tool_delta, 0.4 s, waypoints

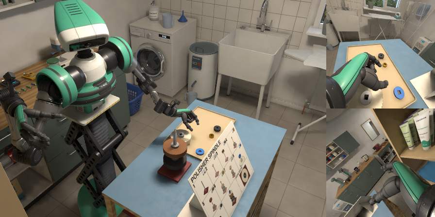R -360 557 684, 95 32 -3, -4 3 -100, 96, tips 15 -12 123, 21 106 124, 4 106 125, -13 107 122, -28 104 102. L 153 962 1181, 55 71 -43, -60 -1 -80, 32, tips 15 -14 125, 15 -79 125, 6 -43 74, -10 -40 66, -22 -39 59. Base. Camera 1076, -1 58 81, 100 2 0

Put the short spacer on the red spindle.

R500500500 L481415582537498463500t500500500m500500500r500500500l500500500 B500500500
